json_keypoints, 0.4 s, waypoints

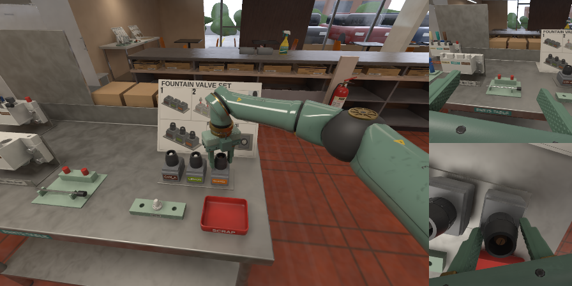R 587 -89 84, 0 -1 -100, 23 -97 1, 54. L 243 478 248, 99 -9 -7, -11 -97 -22, 110. Base. Head -7 36. Camera 154 -11 485, 80 -10 -59, -13 -99 0
{"right": {"points": [587.0, -86.9, 203.7, 578.4, -52.8, 83.3, 595.7, -124.3, 84.2]}, "left": {"points": [123.7, 488.6, 256.4, 236.0, 414.6, 233.4, 249.7, 540.6, 262.6]}, "base": [0.0, 0.0, 0.000], "head": [-0.128, 0.635]}

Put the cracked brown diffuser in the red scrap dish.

{"right": {"points": [586.4, -86.9, 203.9, 609.8, -60.2, 83.5, 563.5, -117.4, 84.3]}, "left": {"points": [123.6, 488.7, 256.4, 236.0, 414.7, 233.4, 249.7, 540.6, 262.6]}, "base": [0.1, 0.1, 0.000]}
